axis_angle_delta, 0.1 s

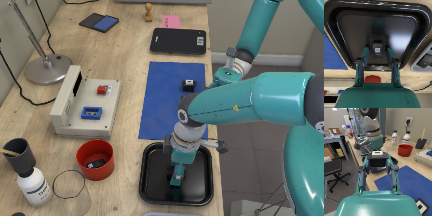R 459 -44 126, 35 94 0, 94 -35 0, 38. L 522 123 21, 13 3 -99, -16 99 1, 46. Camera 464 572 721, 14 -68 -72, -98 -21 0

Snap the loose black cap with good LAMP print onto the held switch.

right position: 0.0 0.0 0.0; gripper: 2.8
left position: -0.1 -0.2 0.1; rotation: -0.21 0.97 -0.07 6.7
